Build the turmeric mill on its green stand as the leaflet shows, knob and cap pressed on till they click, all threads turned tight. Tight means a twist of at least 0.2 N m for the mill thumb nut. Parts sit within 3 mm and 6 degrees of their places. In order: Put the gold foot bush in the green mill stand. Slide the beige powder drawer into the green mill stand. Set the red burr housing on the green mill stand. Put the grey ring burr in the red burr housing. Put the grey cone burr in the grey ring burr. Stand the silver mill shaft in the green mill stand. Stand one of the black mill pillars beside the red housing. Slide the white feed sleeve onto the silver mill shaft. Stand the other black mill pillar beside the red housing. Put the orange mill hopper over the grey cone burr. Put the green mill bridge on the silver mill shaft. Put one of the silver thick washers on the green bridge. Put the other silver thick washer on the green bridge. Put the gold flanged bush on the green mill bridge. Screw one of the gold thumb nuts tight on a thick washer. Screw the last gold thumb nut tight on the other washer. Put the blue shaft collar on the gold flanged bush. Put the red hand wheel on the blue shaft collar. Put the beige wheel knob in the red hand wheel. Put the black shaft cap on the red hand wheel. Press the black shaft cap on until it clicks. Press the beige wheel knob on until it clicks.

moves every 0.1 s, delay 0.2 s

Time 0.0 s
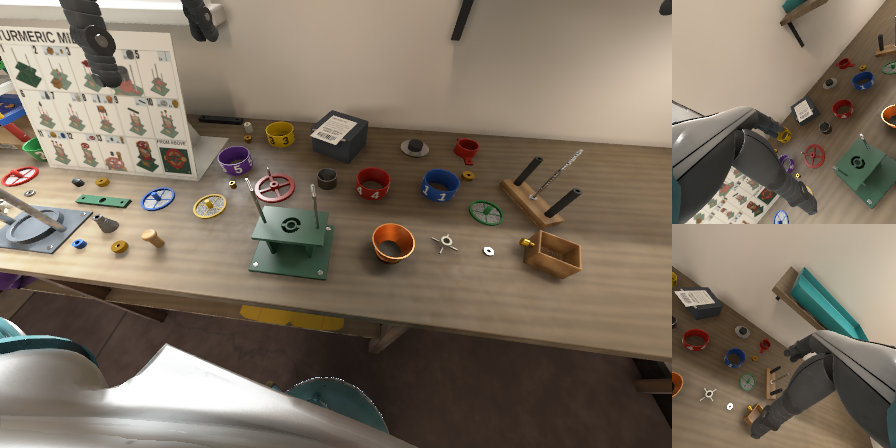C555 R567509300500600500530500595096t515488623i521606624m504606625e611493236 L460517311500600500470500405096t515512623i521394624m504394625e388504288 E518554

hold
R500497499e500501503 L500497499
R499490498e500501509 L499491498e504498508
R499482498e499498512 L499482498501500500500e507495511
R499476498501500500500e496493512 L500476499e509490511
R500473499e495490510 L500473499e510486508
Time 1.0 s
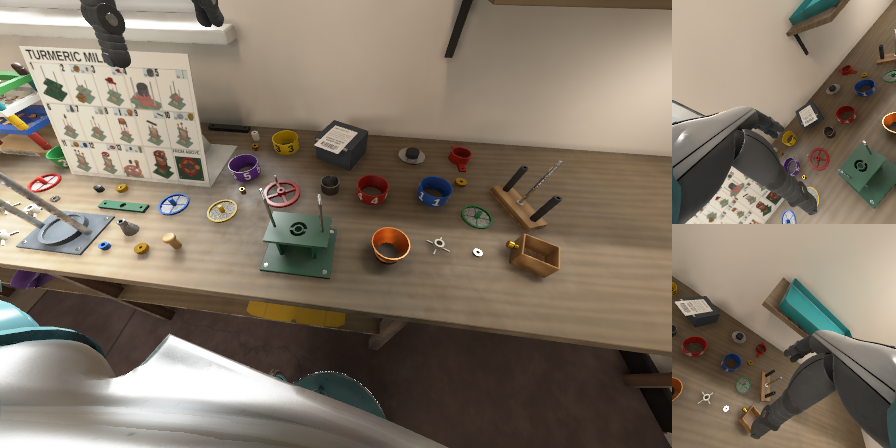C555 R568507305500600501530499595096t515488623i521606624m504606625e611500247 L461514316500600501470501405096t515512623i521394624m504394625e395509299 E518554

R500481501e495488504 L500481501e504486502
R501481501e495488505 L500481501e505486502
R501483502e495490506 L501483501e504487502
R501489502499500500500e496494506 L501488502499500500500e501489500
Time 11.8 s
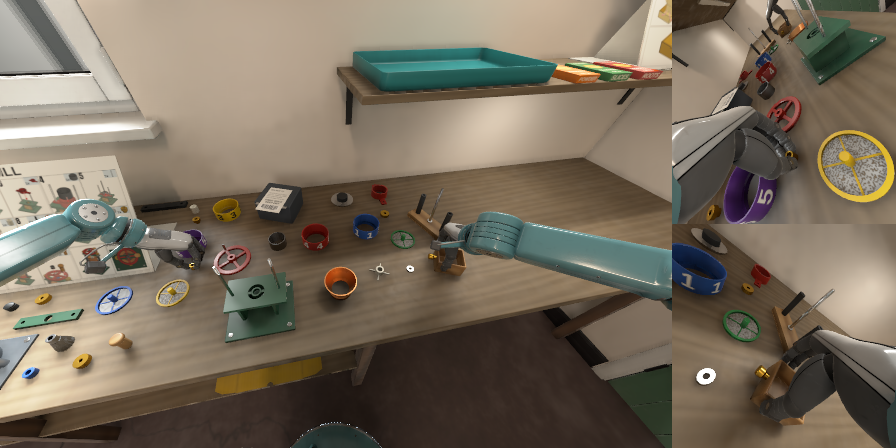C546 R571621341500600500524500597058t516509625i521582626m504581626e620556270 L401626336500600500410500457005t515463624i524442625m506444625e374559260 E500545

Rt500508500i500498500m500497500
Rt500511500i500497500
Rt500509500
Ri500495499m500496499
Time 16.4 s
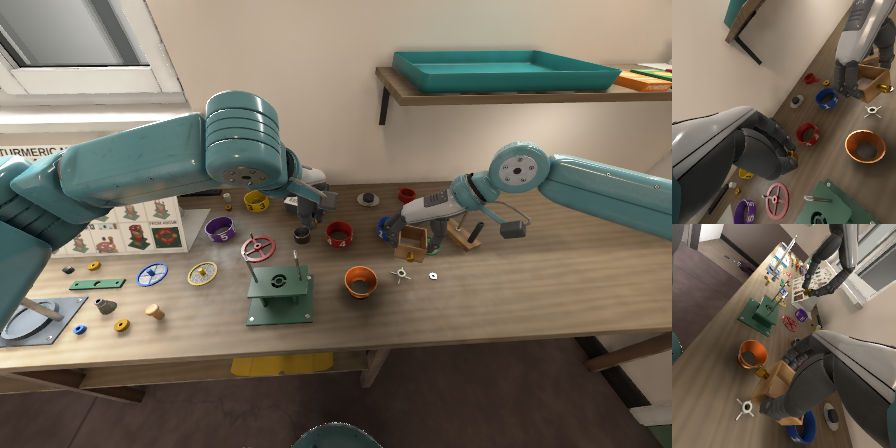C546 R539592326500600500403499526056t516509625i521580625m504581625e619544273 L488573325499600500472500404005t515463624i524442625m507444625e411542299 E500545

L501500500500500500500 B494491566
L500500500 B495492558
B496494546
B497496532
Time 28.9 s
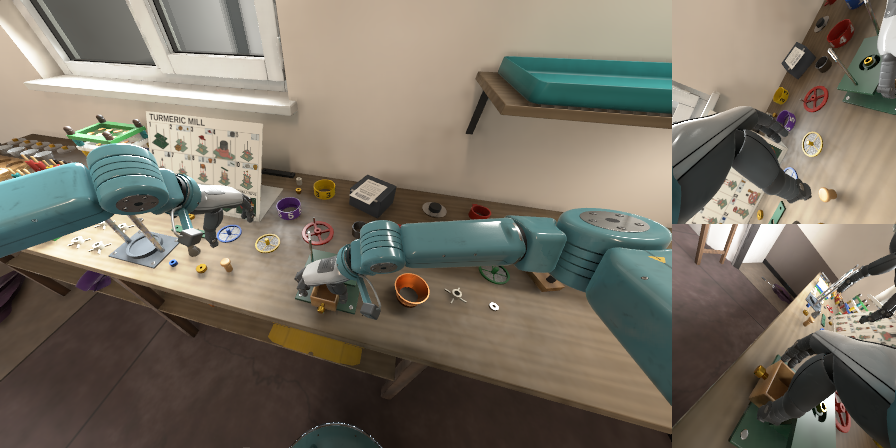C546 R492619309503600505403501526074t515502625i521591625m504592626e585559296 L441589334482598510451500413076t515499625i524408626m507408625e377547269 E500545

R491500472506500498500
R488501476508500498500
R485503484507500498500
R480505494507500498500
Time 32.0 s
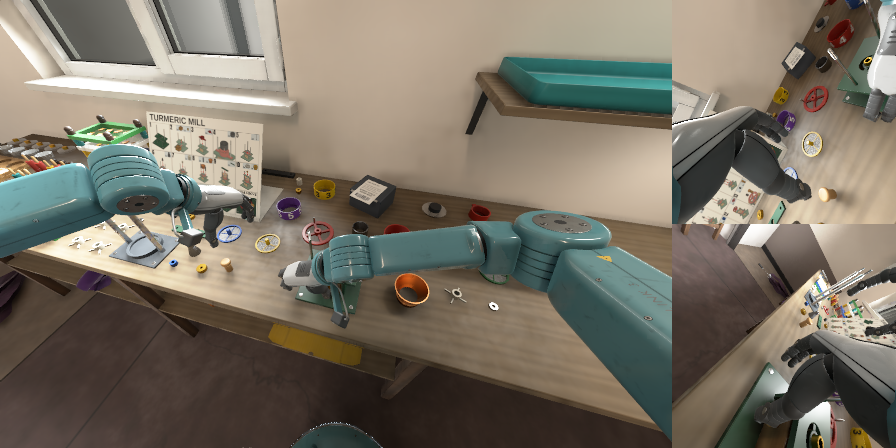C546 R482622316507598521404501526078t518500624i521593625m504593626e574562298 L441589334482598510451500413076t515499625i524408626m507408625e377547269 E500545

R498485487
R502479491500501500500t501500500
R508470496499503500500t503500500e508480504
R513463498499504500500
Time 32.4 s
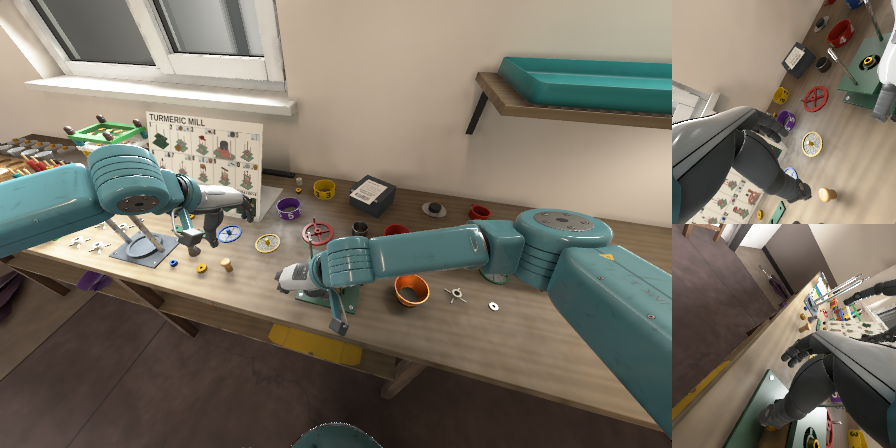C546 R482617312507598521404501526078t512500624i521593625m504593626e574561299 L441589334482598510451500413076t515499625i524408626m507408625e377547269 E500545

R518455499499504500500
R521450498499504500500
R521451498498504500500
R520455498498505500500
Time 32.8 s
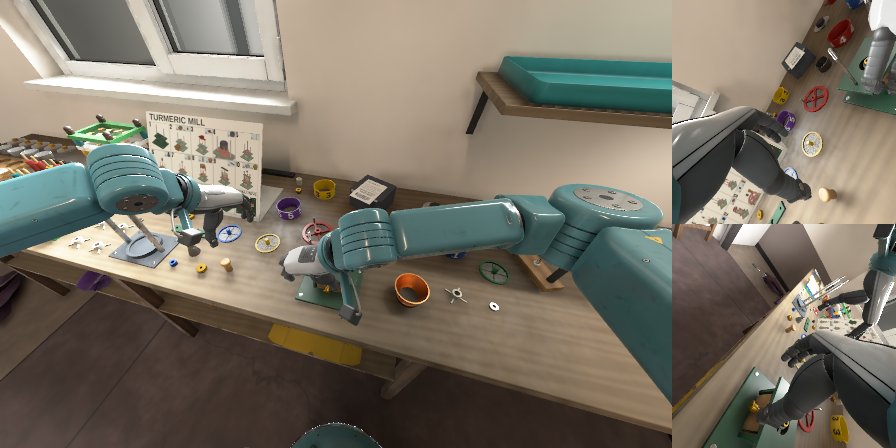C546 R488601310507598520405501531078t515500624i521593625m504593626e579552299 L441589334482598510451500413076t515499625i524408626m507408625e377547269 E500545

R517461499499504500500e514473495
R514467499500503500500
R510475499499502500500
R508484499499502500500
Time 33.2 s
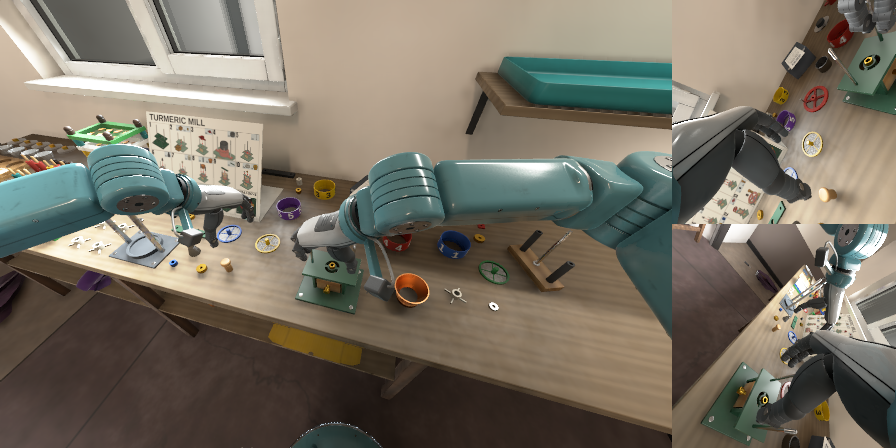C546 R496582310508598518407501537078t515500624i521593625m504593626e588538298 L441589335482598510451500413076t515499625i524408626m507408625e377547269 E500545

R504491500
R501497500
hold
hold
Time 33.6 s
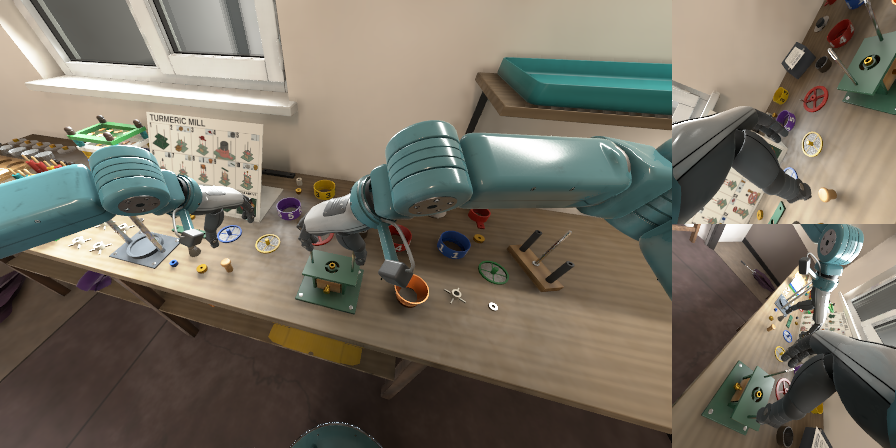C546 R498577310508598517408501539078t515500624i521593625m504593626e589536297 L441589335482598510451500413076t515499625i524408626m507408625e377547269 E500545

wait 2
B501500496
B501499489
B502498481
B503498473
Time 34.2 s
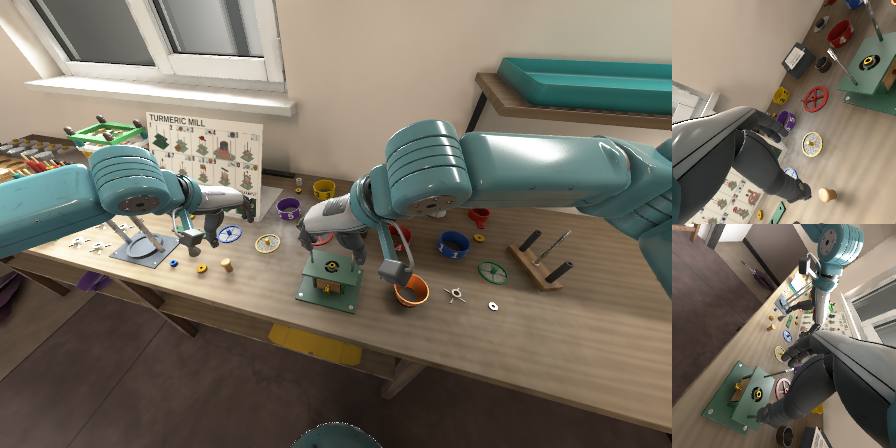C546 R498577310508598517408501539078t515500624i521593625m504593626e589536297 L441589335482598510451500413076t515499625i524408626m507408625e377547269 E500545

R501500500 B504497465
B505497458
B505496451
B506495445
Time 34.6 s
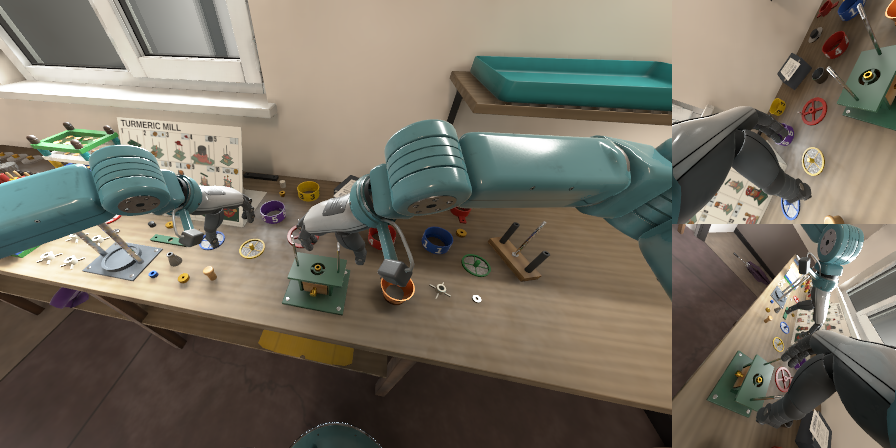C546 R498577310508598517408501539078t515500624i521593625m504593626e589536297 L441589335482598510451500413076t515499625i524408626m507408625e377547269 E500545

B507495440
B507495435
B507494430
B508493425
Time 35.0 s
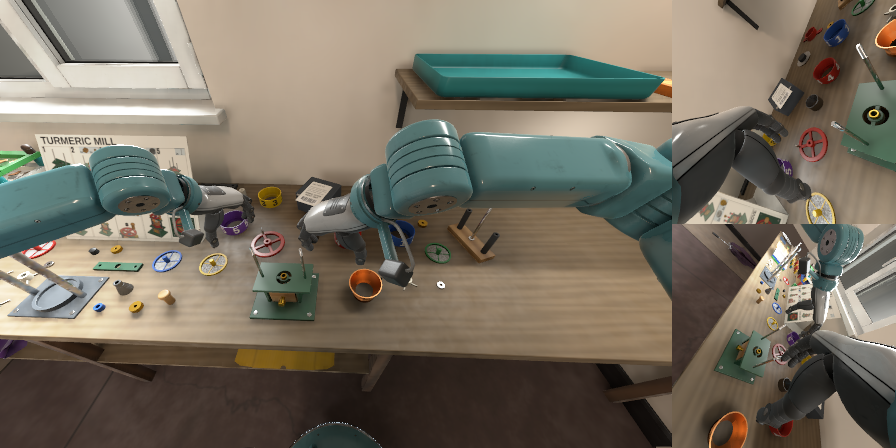C546 R498577310508598517408501539078t515500624i521593625m504593626e592536295 L441589335482598510451500413076t515499625i524408626m507408625e379547273 E500545

B508493422
B509493420
B509493419
B509493418
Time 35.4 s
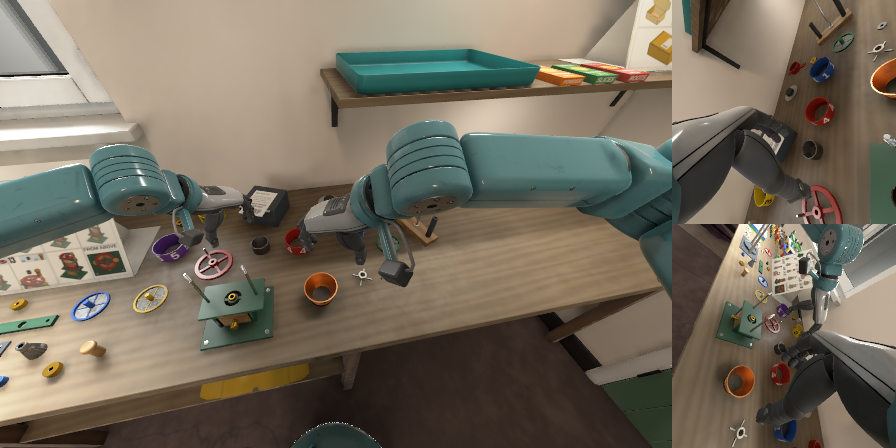C546 R498577310508598517408501539078t515500624i521593625m504593626e589536297 L441589335482598510451500413076t515499625i524408626m507408625e377547269 E500545

B508493417
B508493417
B509493419
B509493422
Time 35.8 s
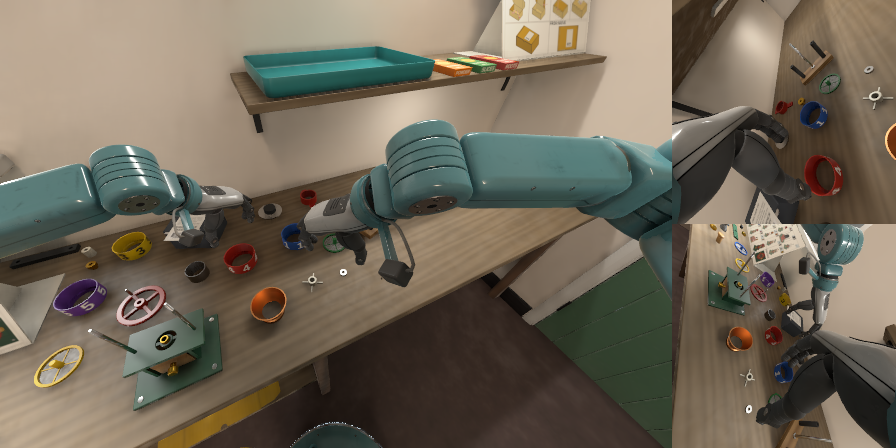C546 R498577310508598517408501539078t515500624i521593625m504593626e589536297 L441589335482598510451500413076t515499625i524408626m507408625e377547269 E500545

B508493424
B508494427
B507494432
B507495437
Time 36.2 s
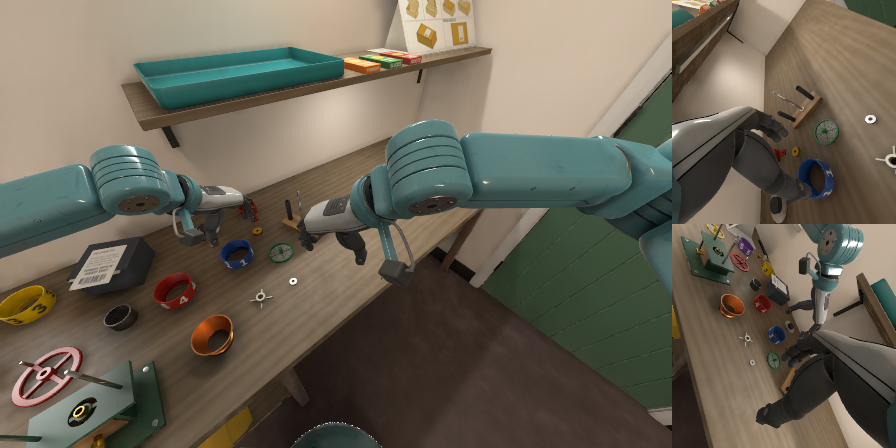C546 R498577310508598517408501539078t515500624i521593625m504593626e589536297 L441589335482598510451500413076t515499625i524408626m507408625e377547269 E500545

B506495443
B506496449
B505496455
B504497462
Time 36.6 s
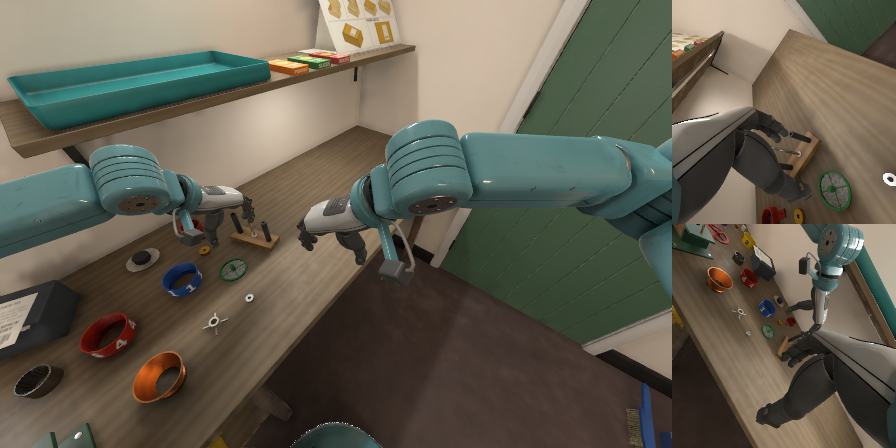C546 R498577310508598517408501539078t515500624i521593625m504593626e589536297 L441589335482598510451500413076t515499625i524408626m507408625e377547269 E500545

B503497469
B503498477
B502499485
B501500493
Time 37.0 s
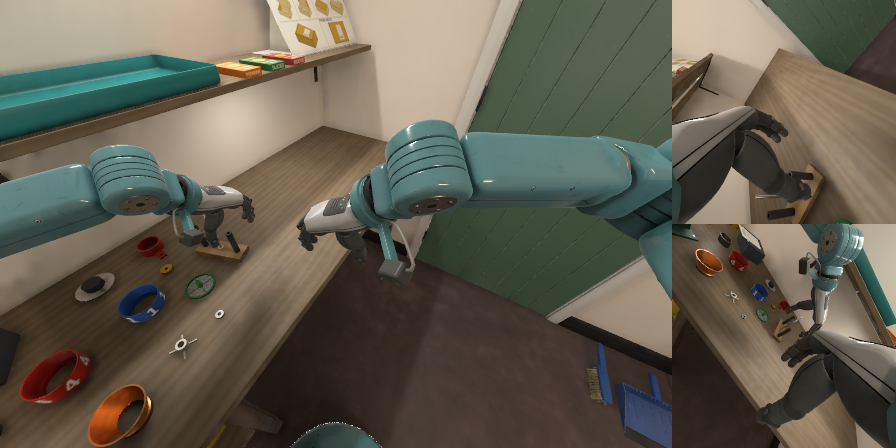C546 R498577310508598517408501539078t515500624i521593625m504593626e589536297 L441589335482598510451500413076t515499625i524408626m507408625e377547269 E500545

hold
hold
hold
hold
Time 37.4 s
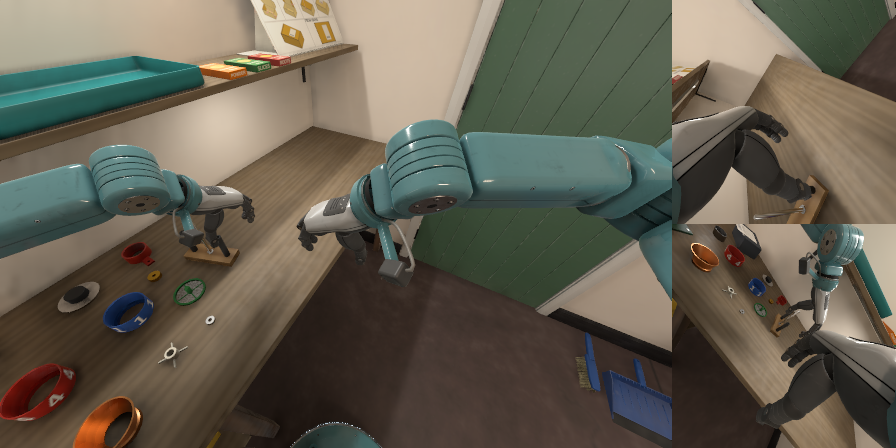C546 R498577310508598517408501539078t515500624i521593625m504593626e589536297 L441589335482598510451500413076t515499625i524408626m507408625e377547269 E500545

hold
Le501510500
Le503519500
Le504523500
Le506523500
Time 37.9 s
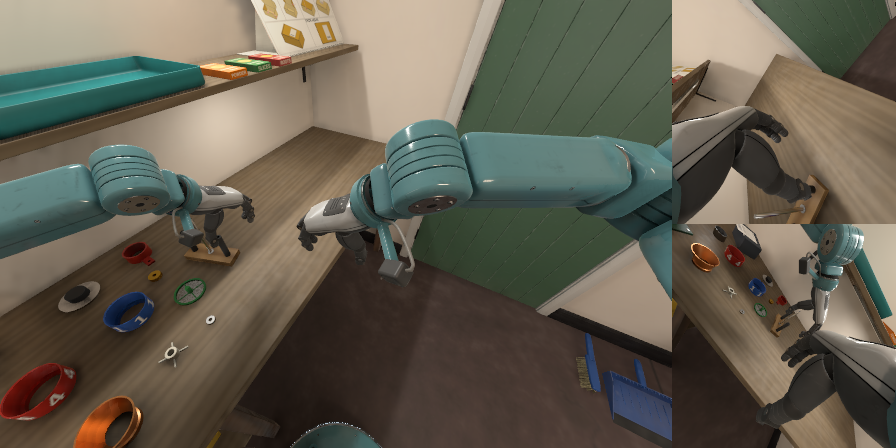C546 R498577310508598517408501539078t515500624i521593625m504593626e589536297 L441589335482598510451500413076t515499625i524408626m507408625e377548269 E500545

Le507524500
Le508524500
Le509525501
Le509522501
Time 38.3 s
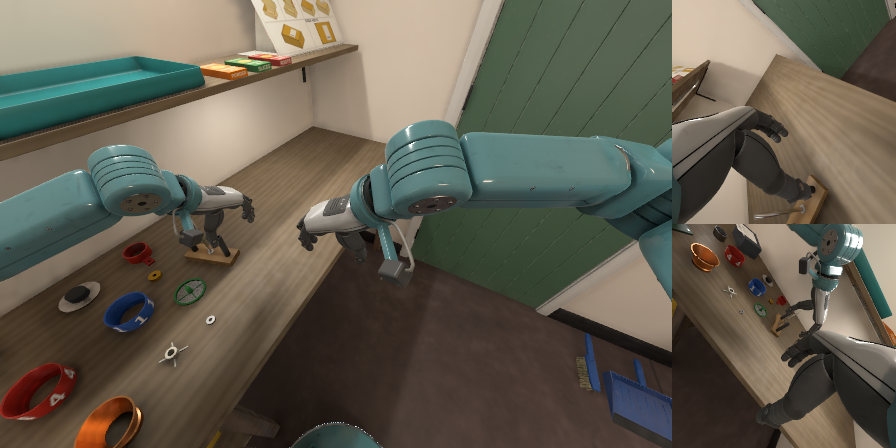C546 R498577310508598517408501539078t515500624i521593625m504593626e589536297 L441589335482598510451500413076t515499625i524408626m507408625e379558269 E500545

hold
hold
hold
hold
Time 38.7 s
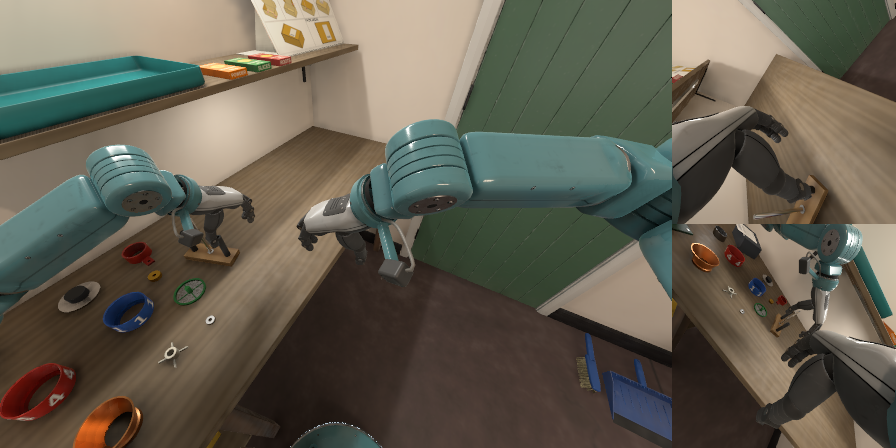C546 R498577310508598517408501539078t515500624i521593625m504593626e589536297 L441589334482598510451500413076t515499625i524408626m507408625e382566269 E500545

L500504509
L501509518
L500513527
L499515532500499500500
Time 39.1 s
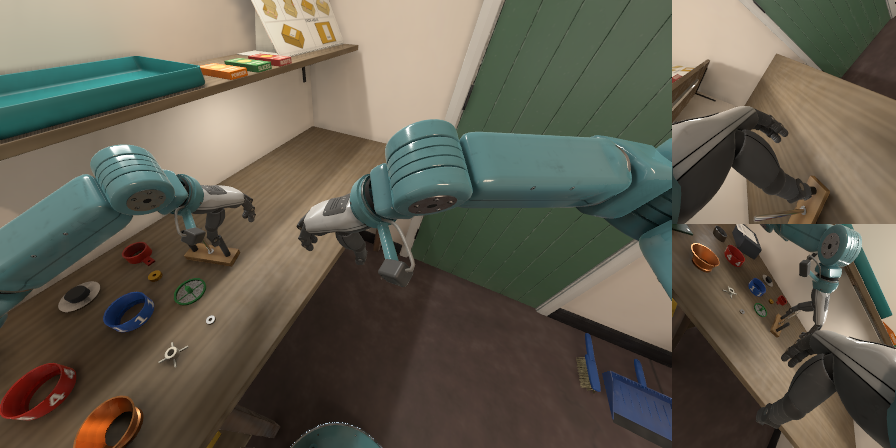C546 R498577310508598517408501539078t515500624i521593625m504593626e589536297 L441590337482598510451500413076t515499625i524408626m507408625e383566270 E500545

L495516535
L491516536
L486515534501501500500
L481514531
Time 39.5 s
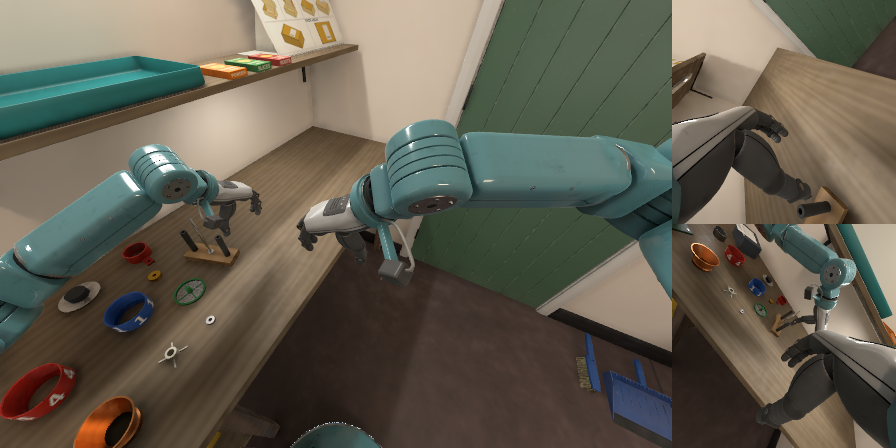C546 R498577310508598517408501539078t515500624i521593625m504593626e589536297 L439597352482598509452499412076t515499625i524408626m507408625e389569275 E500545

L474512527501502500500
L469511524
L466510519500502500500
L464509514500502500500
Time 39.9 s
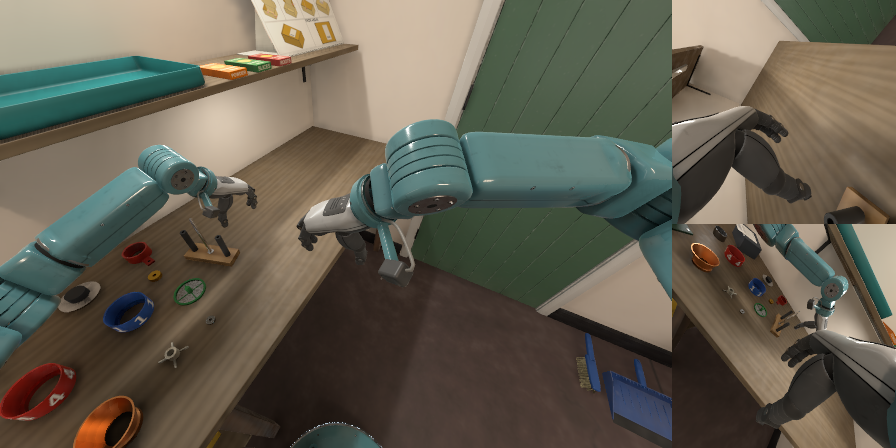C546 R498577310508598517408501539078t515500624i521593625m504593626e589536297 L431602362482598510450500414076t515499625i524408626m507408625e391569277 E500545

L462508510501502500500
L461508507501502500500
L461507505500502500500
L463506502500502500500
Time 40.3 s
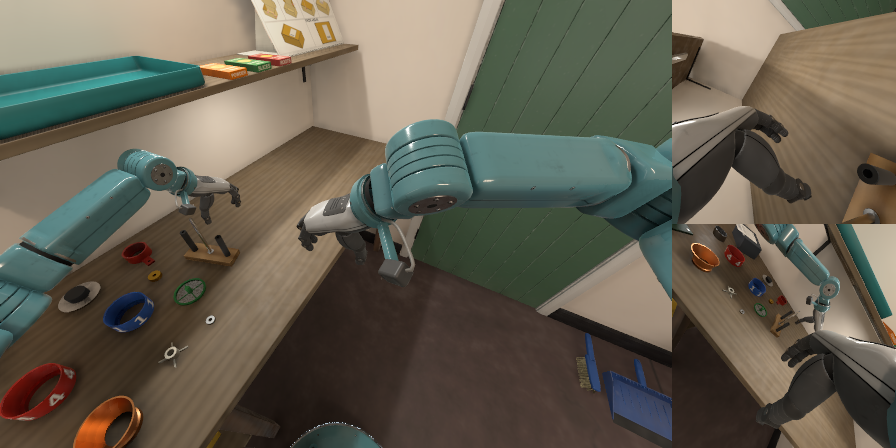C546 R498577310508598517408501539078t515500624i521593625m504593626e589536297 L414606368483598511447500415076t515499625i524408626m507408625e389568276 E500545

L464505497
L466505490
L466505485
L465505482500499501500
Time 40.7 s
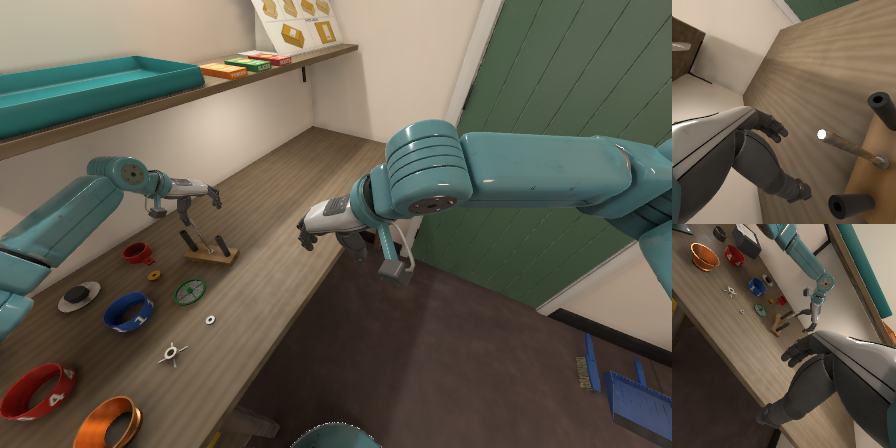C546 R498577310508598517408501539078t515500624i521593625m504593626e589536297 L399609367483598511446500416076t515499625i524408626m507408625e385567272 E500545

L465505481500498501500
L465505481500498500500
L465506481
L465506481500498500500
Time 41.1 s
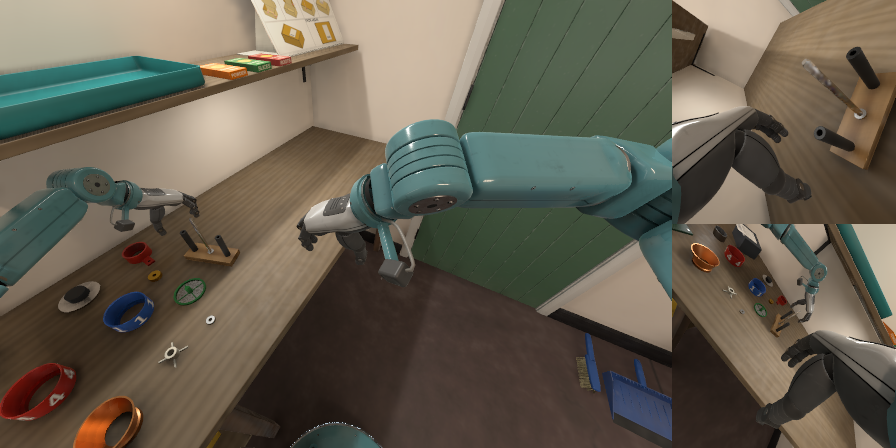C546 R498577310508598517408501539078t515500624i521593625m504593626e589536297 L386610360482598511447500415076t515499625i524408626m507408625e380566266 E500545

L465506481
L465506482499498500500
L468506484499498500500
L473506486500498500500
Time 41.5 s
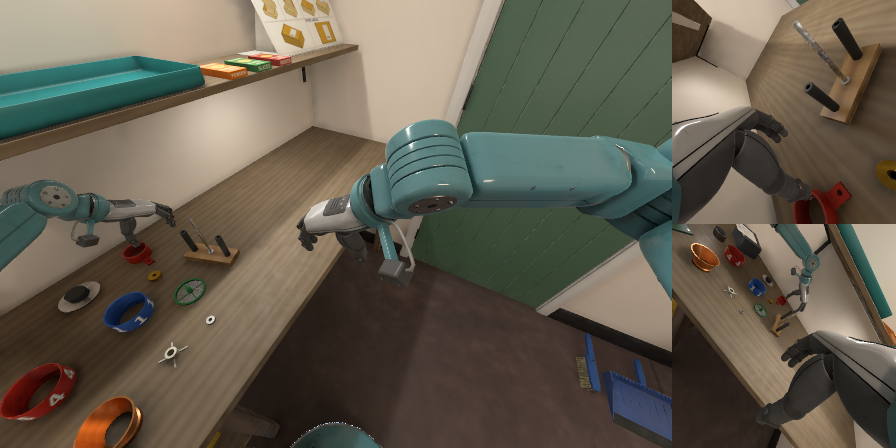C546 R498577310508598517408501539078t515500624i521593625m504593626e589536297 L370613351482598511449500414076t515499625i524408626m507408625e374564257 E500545

L479505489
L485503492500499500500e496495495
L492501496
L497500499
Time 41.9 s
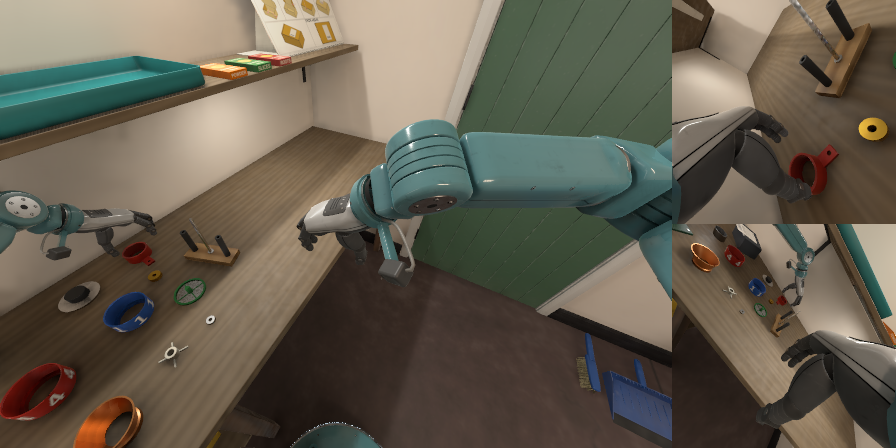C546 R498577310508598517408501539078t515500624i521593625m504593626e589536297 L361615347482598511451500413076t515499625i524408626m507408625e373564254 E500545

hold
hold
hold
L497508500
L495515501
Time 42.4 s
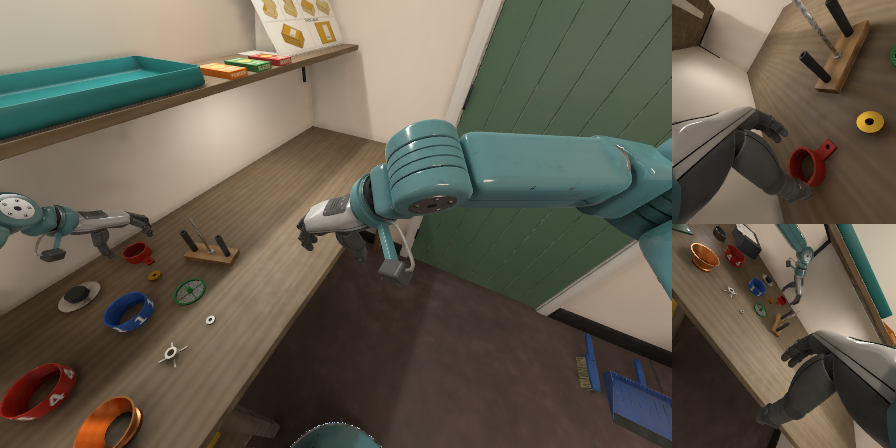C546 R498577310508598517408501539078t515500624i521593625m504593626e589536297 L360615346482598510451500413076t515499625i524408626m507408625e372563253 E500545

L494520502
L495521502
L497518501
L498513501
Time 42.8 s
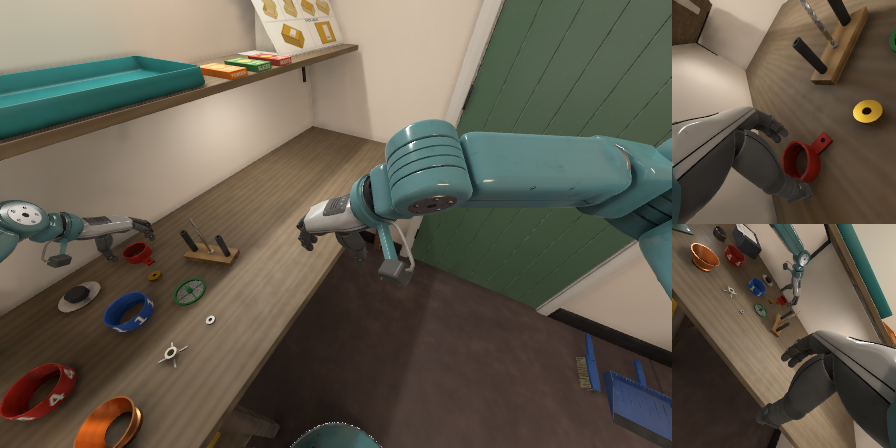C546 R498577310508598517408501539078t515500624i521593625m504593626e589536297 L358621347482598510451500413076t515499625i524408626m507408625e374565255 E500545

hold
hold
L500500500
Lt500496500i500503500m500505500
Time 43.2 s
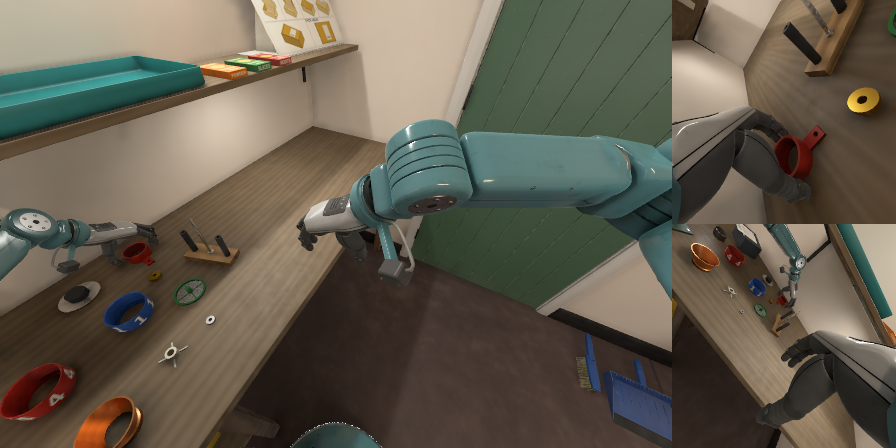C546 R498577310508598517408501539078t515500624i521593625m504593626e589536297 L357626347482598510451500413076t515499625i524408626m507408625e376568257 E500545

hold
Lm500505500
Lt500496500i500503500m500505500
Lm500505500
Lt500496500i500503500m500505500
